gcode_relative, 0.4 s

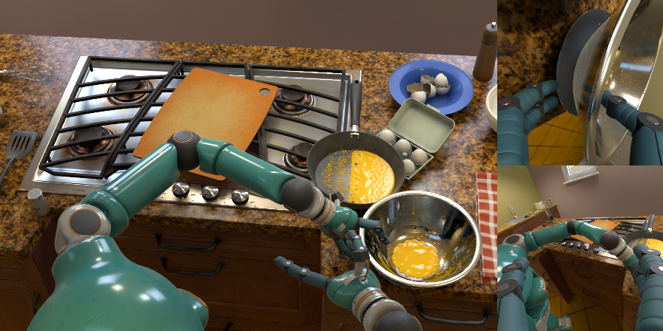R 347 -176 346, 16 96 -23, 96 -21 -19, 126, tips 0 -75 146, 12 74 147, -12 74 147. L 597 -89 55, 51 -53 -68, 47 -49 73, 50, tips 0 31 145, 12 -35 147, -12 -36 147. Camera -196 -756 1438, 39 56 -73, 78 -62 -6

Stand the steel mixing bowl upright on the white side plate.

T2 G91 G1 X-13.4 Y14.0 Z23.0 A5.4 B4.9 C0.1 S44.9
T2 M100 (index) 0.0 7.1 -1.1
T2 M100 (middle) 0.0 5.3 -1.1
